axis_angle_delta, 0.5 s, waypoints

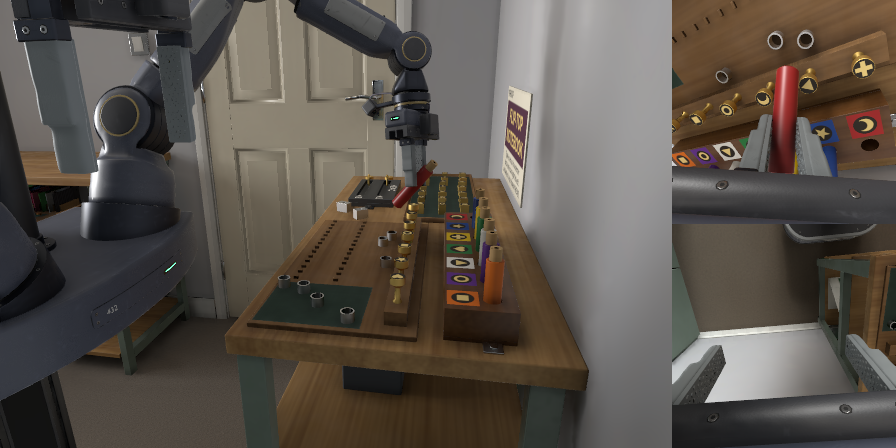R 377 -252 1091, 0 0 -100, 0 100 0, 110. L 542 303 934, 9 -25 -96, 47 86 -18, 20. Base. Camera 589 -552 1136, -21 92 -32, 98 21 -3

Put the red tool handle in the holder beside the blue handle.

right position: 0.0 0.0 0.0; rotation: -0.71 0.70 0.02 0.1
left position: 8.3 5.0 1.1; rotation: -0.39 -0.84 -0.38 32.7; gripper: 1.0
